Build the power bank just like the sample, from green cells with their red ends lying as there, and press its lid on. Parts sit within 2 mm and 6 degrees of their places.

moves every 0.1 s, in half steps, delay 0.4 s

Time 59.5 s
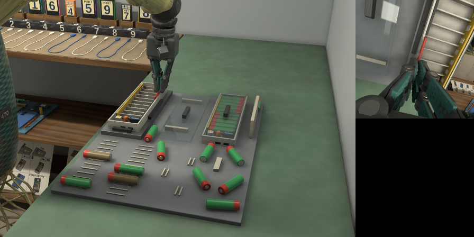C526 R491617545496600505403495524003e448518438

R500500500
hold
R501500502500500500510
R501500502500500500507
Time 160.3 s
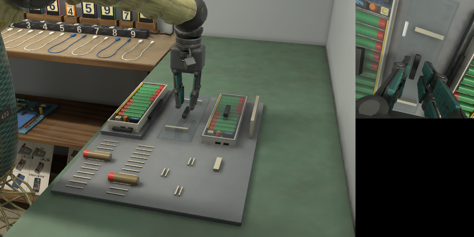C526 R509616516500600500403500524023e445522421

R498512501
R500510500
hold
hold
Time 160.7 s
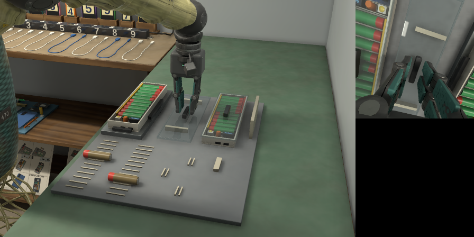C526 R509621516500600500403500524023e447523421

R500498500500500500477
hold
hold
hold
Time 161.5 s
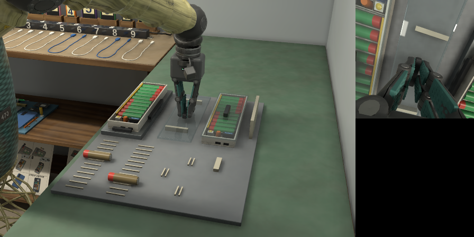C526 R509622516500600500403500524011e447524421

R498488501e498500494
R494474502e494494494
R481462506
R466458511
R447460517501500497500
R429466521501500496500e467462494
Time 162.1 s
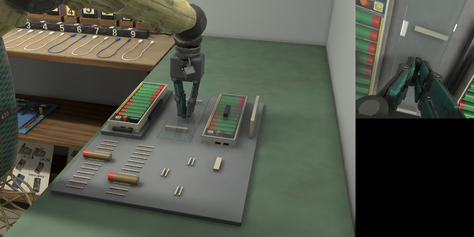C526 R508620516500600500403500524011e446523420

R415480523e470464497
R411492525499502498500e472466503
R419500524e477472506
R433504520500500500500e483480507
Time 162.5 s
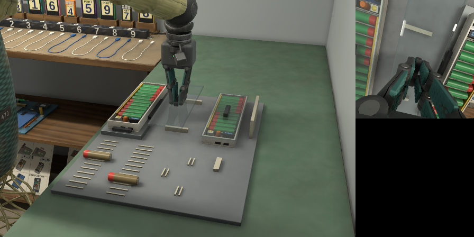C526 R499612519502600500403502524011e440515420

R456512514
R475518508
R489512504
R496504501502500499500
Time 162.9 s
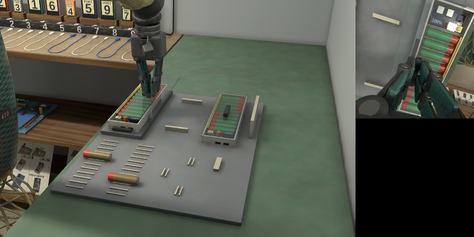C526 R481611524504600500403504525011e435509421

hold
hold
hold
R500502500499500498500
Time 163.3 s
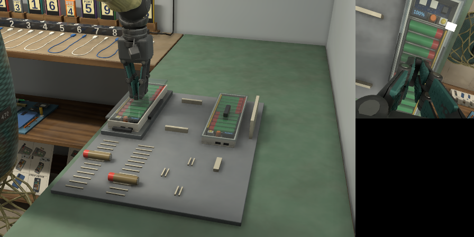C526 R476613526504600501403504525011e434508422

R500506500
R501506502
R503504503
R505502503
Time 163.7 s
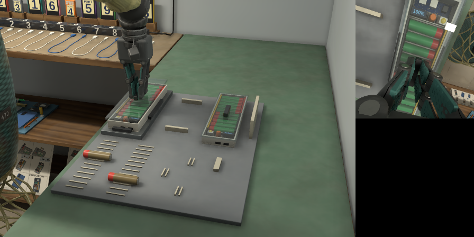C526 R476614526505600501403504525011e434508422

R505504503499500504500
R503506501501500508500
R503506501500500506500
hold
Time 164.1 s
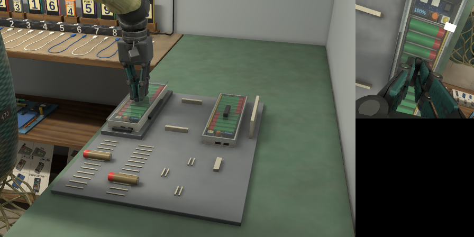C526 R477615526505600500403504525011e435508423

hold
R498506501
R498514501
R498520501
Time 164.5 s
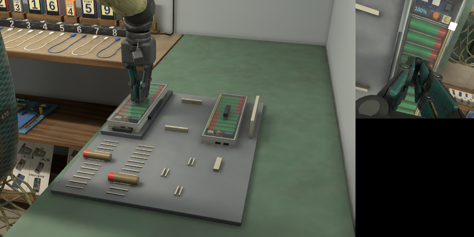C526 R477616526501600500403500525011e437511423

R500522500
R500524500
Re510514499
hold
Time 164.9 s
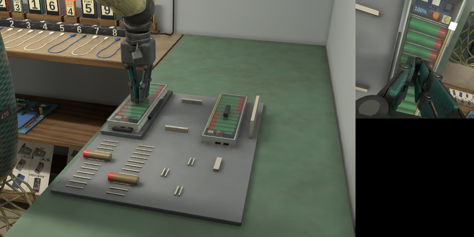C526 R477616526501600500403501525011e437510424

hold
R500514500
R500506500
R500500500
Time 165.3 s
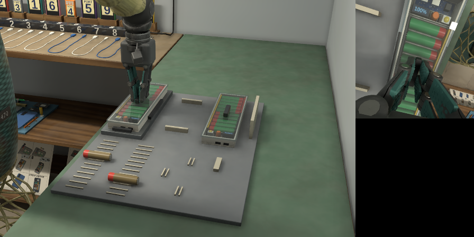C526 R477616526501600500403501525011e437511423

R500494500
hold
hold
hold
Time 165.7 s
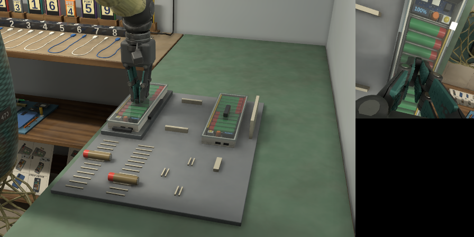C526 R477616526501600500403501525011e437511423

R501496502
R500500500500500500518
hold
hold
hold
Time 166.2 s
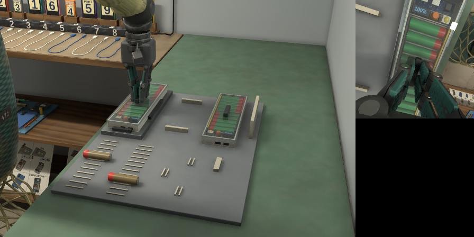C526 R477616526501600500403501525011e437511423

R499500503500500500510
R499488503
R500472500500500500531
R499448498e486488488
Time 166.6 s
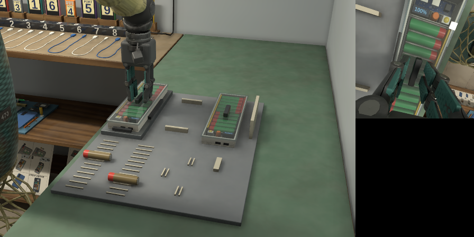C526 R477616526501600500403501525029e437511423

R500430500500500500540e479484486
R500416500500500500540e473478488
R501406502500500500530e470474491
R501410502e473476494
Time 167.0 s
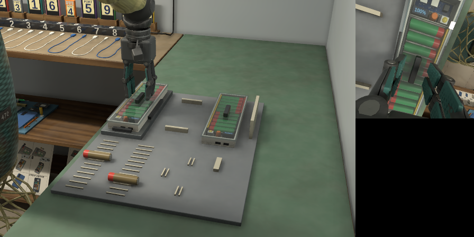C526 R477610526501600500403501525070e435509422

R500428500e478482497
R500458500e487490498
hold
hold
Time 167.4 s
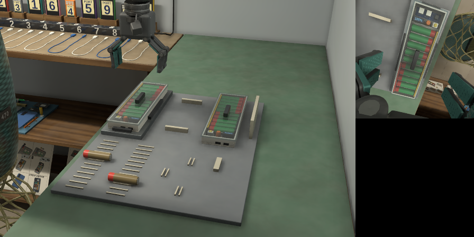C526 R477590526501600501403501525112e429503419

hold
hold
hold
hold
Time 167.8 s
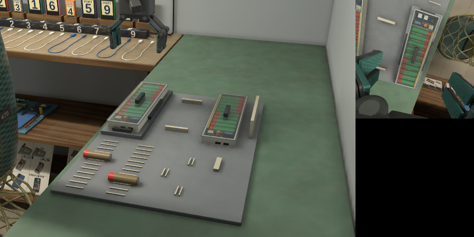C526 R477585526501600500403501525112e427502419

hold
hold
hold
hold
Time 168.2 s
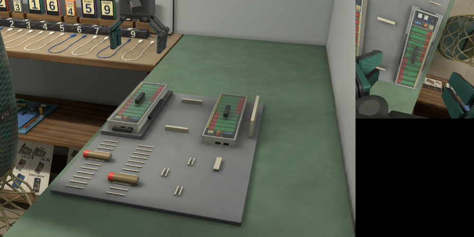C526 R477585526501600500403501525112e427502419

hold
hold
hold
hold
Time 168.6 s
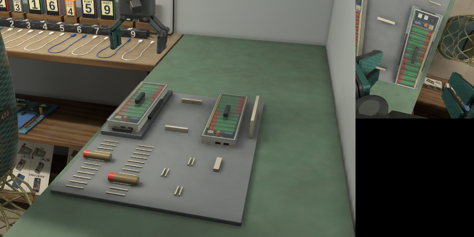C526 R477585526501600500403501525112e427502419

done
